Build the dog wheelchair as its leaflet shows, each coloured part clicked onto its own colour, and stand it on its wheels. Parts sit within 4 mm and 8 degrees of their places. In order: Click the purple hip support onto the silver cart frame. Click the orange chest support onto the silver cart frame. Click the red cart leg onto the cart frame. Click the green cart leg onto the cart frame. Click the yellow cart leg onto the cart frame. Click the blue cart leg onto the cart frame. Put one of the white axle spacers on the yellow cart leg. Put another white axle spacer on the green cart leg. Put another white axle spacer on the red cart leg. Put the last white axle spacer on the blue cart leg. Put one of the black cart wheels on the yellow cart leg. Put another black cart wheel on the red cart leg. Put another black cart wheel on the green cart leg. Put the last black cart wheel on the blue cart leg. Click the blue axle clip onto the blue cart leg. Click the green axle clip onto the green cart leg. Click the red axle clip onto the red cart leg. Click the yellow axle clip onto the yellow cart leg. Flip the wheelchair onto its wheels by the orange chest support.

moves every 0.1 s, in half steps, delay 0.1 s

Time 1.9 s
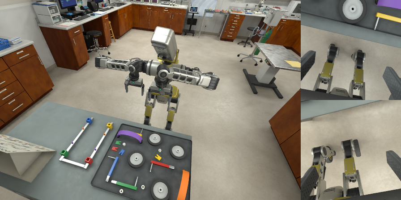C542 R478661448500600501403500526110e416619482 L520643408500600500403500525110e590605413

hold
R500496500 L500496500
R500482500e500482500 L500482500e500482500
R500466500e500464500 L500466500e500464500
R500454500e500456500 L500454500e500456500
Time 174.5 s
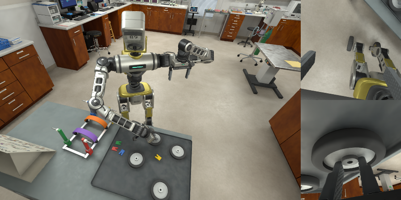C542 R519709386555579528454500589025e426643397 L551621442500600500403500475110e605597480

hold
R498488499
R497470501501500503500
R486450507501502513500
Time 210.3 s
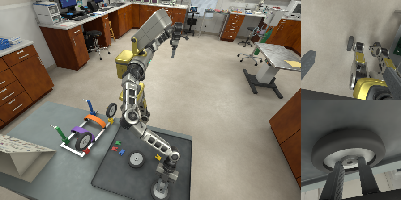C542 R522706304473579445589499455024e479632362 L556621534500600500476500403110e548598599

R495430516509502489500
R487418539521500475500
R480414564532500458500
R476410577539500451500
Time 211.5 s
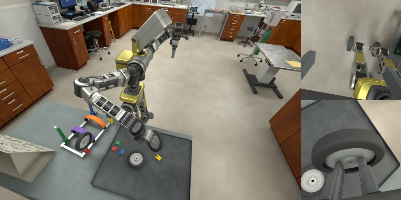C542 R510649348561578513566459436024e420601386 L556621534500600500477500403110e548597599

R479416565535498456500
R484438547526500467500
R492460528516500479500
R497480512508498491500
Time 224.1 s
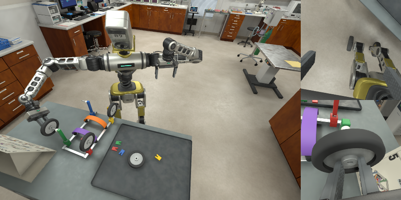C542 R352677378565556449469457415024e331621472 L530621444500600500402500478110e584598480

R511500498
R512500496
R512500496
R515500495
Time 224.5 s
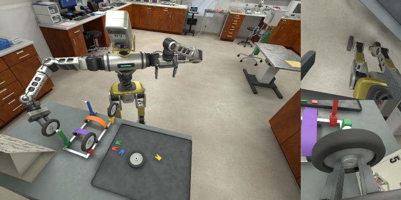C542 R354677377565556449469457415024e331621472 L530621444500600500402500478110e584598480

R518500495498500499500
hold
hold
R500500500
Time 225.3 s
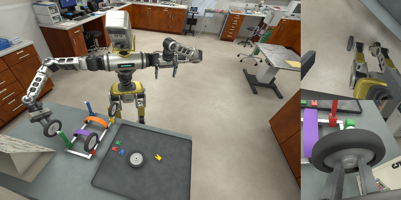C542 R357677376565555448469457415024e331621472 L530621444500600500402500478110e584598480

R479500510
R487496527500498500500
R501494543502496501500
R508492550502496501500e503504547
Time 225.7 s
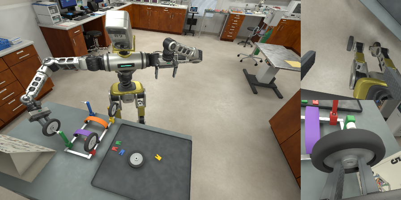C542 R354676380566556449470457415024e331621476 L530621444500600500402500478110e584598480

R511494550501496498500e506510547
R512494548501496498500
R512494548500494500500
R510494540
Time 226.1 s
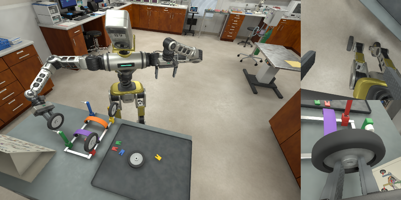C542 R356675391567556452473458413024e333622487 L530621444500600500402500478110e585597480

R507494530500496500500
R505498518
hold
hold
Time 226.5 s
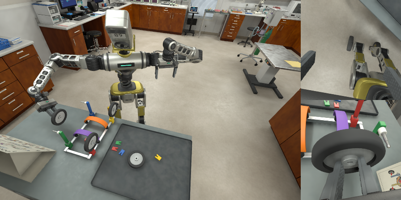C542 R358674397568556453475458413024e333621490 L530621444500600500402500478110e585597480

hold
R498502482
R495504463
R490506446
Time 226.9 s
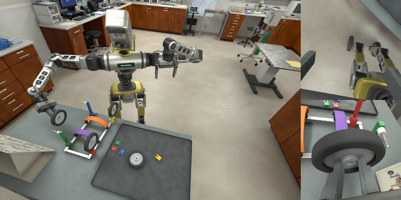C542 R357675393568556453475458413024e332621486 L530621444500600500402500478110e585597480

R487506435499500497500
R486508434e495506430
R489506440
R493504452
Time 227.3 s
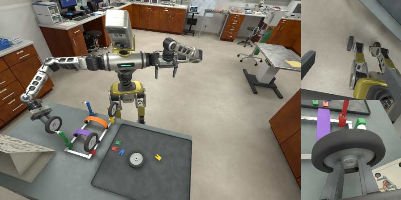C542 R354676379569555453475458413024e331621471 L530621444500600500402500478110e585597480

R495504463
R498502477
R501502487
R505502492
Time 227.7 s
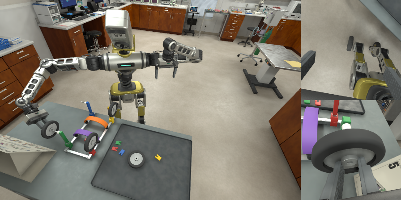C542 R354677374569555453475458413024e331620465 L530621444500600500402500478110e585597480

R508500495
R511498498
R511498498
R511500498
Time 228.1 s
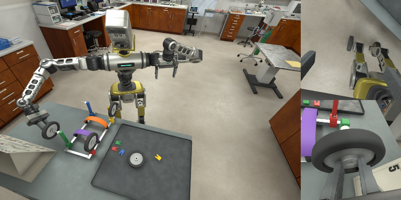C542 R356677373569555453474458413024e331620464 L530621444500600500402500478110e585597480

R509500497
R508500498
R511500498
R514500497
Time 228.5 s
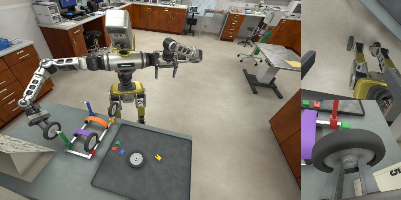C542 R358677372569555453475458413024e331620464 L530621444500600500402500478110e585597480

R517498496
R511498498
hold
hold
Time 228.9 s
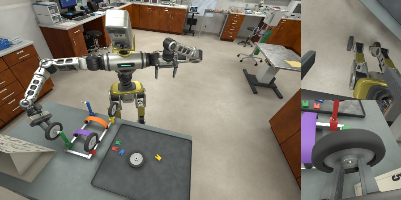C542 R361677371569555453474458413024e331619464 L530621444500600500402500478110e585597480

hold
R500500500500500500515
hold
hold
hold
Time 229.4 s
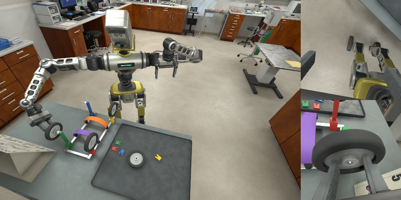C542 R361677371569555453474458413039e332619464 L530621444500600500402500478110e585597480

R508500498
R519500496
R523500494
R519500493
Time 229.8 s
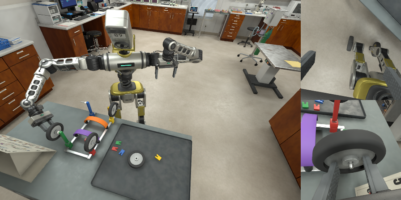C542 R364677371569556453475458413039e332619463 L530621444500600500402500478110e585597480

R510500495
hold
R503498499
hold
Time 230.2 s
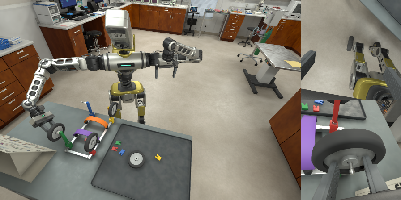C542 R365677370569556453474458413039e332619462 L530621444500600500402500478110e585597480

hold
R490492508
R479478515
R470454521499500502500
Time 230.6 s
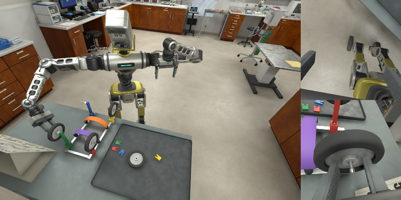C542 R363675371569555453475458413039e331619465 L530621444500600500402500478110e585597480

R473428523498498503504e498510544
R505410518493490510500e499506535
R546406506488482518500e499496516
R586426496482474529500e500494493
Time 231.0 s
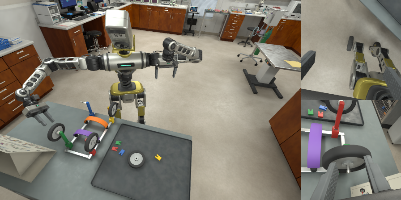C542 R364657375567558455484452414043e331620472 L530621444500600500402500478110e584598480

R611452491476468534500
R620470487472464536500
R623486486473462538500
R625494483473462538500
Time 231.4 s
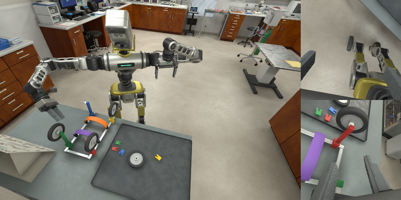C542 R390649373561568460521437425043e331617463 L530621444500600500402500478110e584597480

R623500479473462538500
R621504478471462538500
R621506475471462538500
R620508473472464539500e557472387
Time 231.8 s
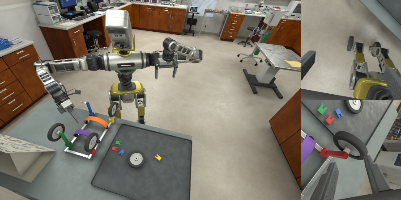C542 R416650368551576461559436451043e338612441 L530621444500600500402500478110e584597480

R619512470472464539500e575466384
R619514467472464536500e587468392
R619518467473464538500e602472397
R618522464473464538500e612476408
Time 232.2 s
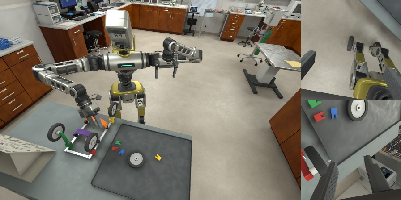C542 R443653361539581457585450483043e357605417 L530621444500600500402500478110e584597480

R616526463473464538500e620484421
R615532462473466538500e626492434
R610538462474466536500e632500447
R606552461477468533500e629508462
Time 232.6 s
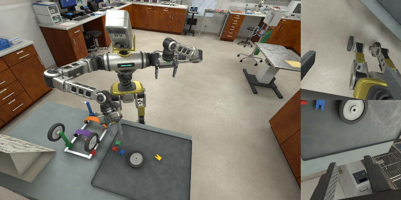C542 R468660353528582450596476515043e384603402 L530621444500600500402500478110e584597480

R598566463479472529500
R579588470482478524500
R559604479486482517500
R532606487492490509500
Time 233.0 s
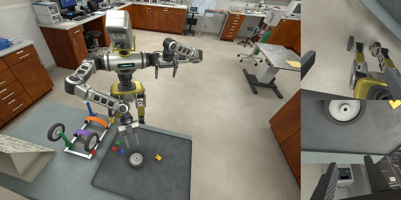C542 R486678347523579443594497534043e408611398 L530621444500600500402500478110e584598480

R512598493497496505500
R500580496e521540504
R498556499
R498528499
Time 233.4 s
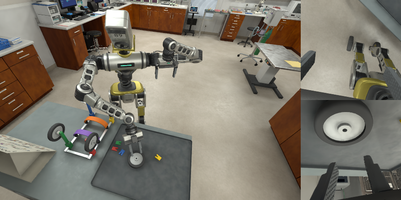C542 R488694346522579443593500536043e414621398 L530621444500600500402500478110e585597480

R498510499
hold
hold
R500516500
R500534500
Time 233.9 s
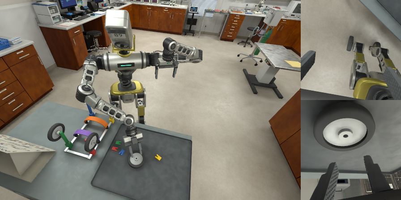C542 R488696346522579443593500536043e414623399 L530621444500600500402500478110e585597480

R500550500
R500556500
R497546501
R499530502
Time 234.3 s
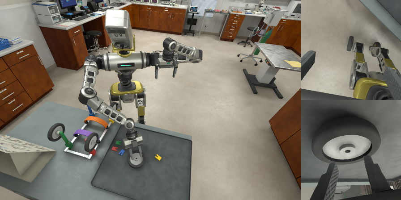C542 R488707346522579443593500536043e417630400 L530621444500600500402500478110e585597480

R500514500
hold
hold
R500504500500500500460
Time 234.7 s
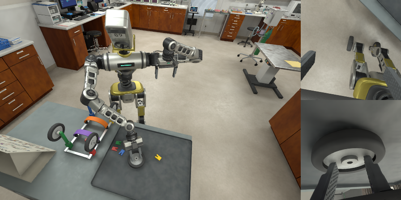C542 R488709346522579442593500536042e417631400 L530621444500600500402500478110e585597480

R500504500500500500460
R499504502500500500469
hold
hold
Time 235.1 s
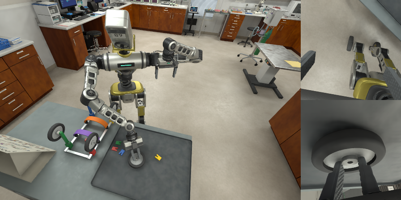C542 R488709346523578442593500536024e417631400 L530621444500600500402500478110e585597480

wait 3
R497492501
R497474501502500501500
R498442499
R492422505503502499500e477446488
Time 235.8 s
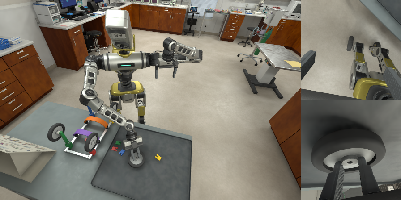C542 R488705346522579442593500536024e415627399 L530621444500600500402500478110e585597480

R472408513508510495500e453434489
R449404527515516491500e430430491
R425414539523524486500
R408432550529532485500
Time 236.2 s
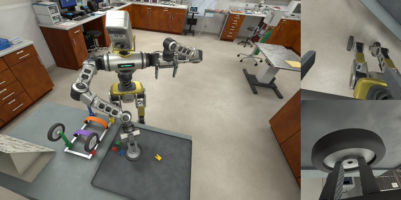C542 R480685350522582447596493528024e400613398 L530621444500600500402500478110e584598480

R398452558532536483500
R395464563535538482500
R393474569536540481500
R392480571537540479500e385494552
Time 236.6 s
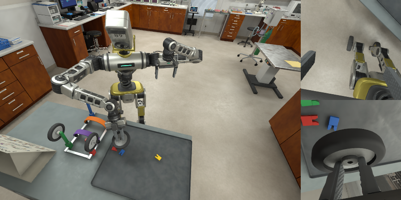C542 R458675363521590462597477498024e376609404 L530621444500600500402500478110e584598480

R393484574540542478500e387494565
R395488575540544478500
R395490575540544478500
R395490575541546477500
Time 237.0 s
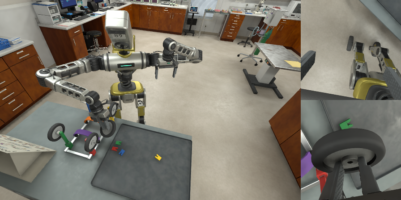C542 R432671381528594483583467456024e352610421 L530621444500600500402500478110e584598480

R395490575544548476500
R397492574546548477500
R398492573547548475500
R399492568545550474500
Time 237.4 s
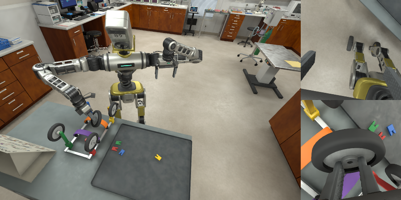C542 R413669395541591499559473424024e335615447 L530621444500600500402500478110e584598480

R399492564545550474500
R401492558547550475500
R403494551547550475500e495518597
R403498547545550474500
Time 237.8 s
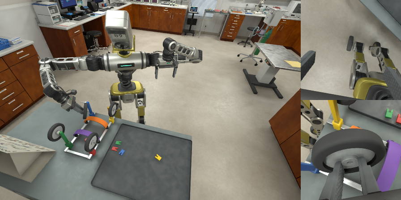C542 R392667408559580509523494403024e331619472 L530621444500600500402500478110e584598480

R403502540545550474500
R405508534546548477500
R415518524543544478500
R428528516537540479500e502506511
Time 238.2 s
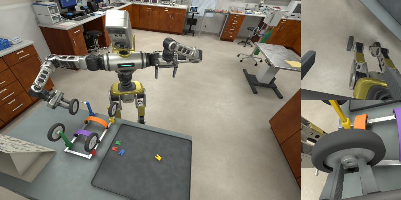C542 R371668416576564508489526404024e332619483 L530621444500600500402500478110e584598480

R456534510525528487500e501504503
R484532502512514493500e499498494
R498520499e500504493
Re500500500
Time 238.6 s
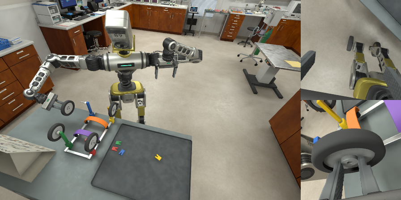C542 R364675418583555504476542413024e332620482 L530621444500600500402500478110e584597480

hold
hold
R507498514
R514502533
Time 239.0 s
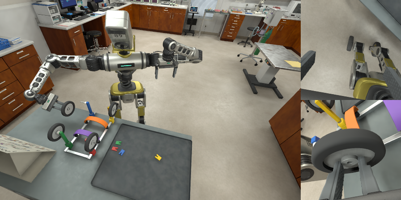C542 R364675418583556504476542412024e332619483 L530621444500600500402500478110e584598480

R519504552502500501500e510498551
R523506565e514502559
R524506563
R521504556
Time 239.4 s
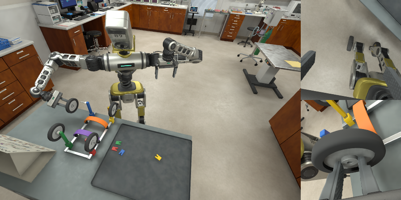C542 R369676431583556504475542413024e335619495 L530621444500600500402500478110e584597480

R516504546
R514502533
R512502522
R509502513
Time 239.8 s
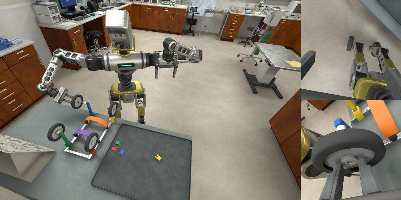C542 R372677438583556504475542413024e337617502 L530621444500600500402500478110e584598480

R509500504
R510500499e502508504
R509500497e500506500
R509500497e500504500
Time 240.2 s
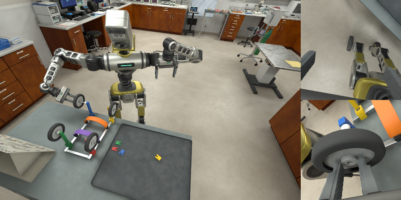C542 R374677439583556504476542413024e337618503 L530621444500600500402500478110e585597480

R511500498e500504500
R511500498e500502500
R510500499e499500497
R511498498e498496496
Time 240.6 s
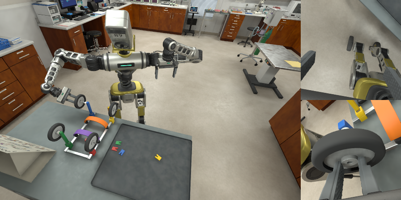C542 R376677439583556504475543413024e337618503 L530621444500600500402500478110e585597480

R515498495e498496496
R518498495e499504497
R511500498e499504497
hold
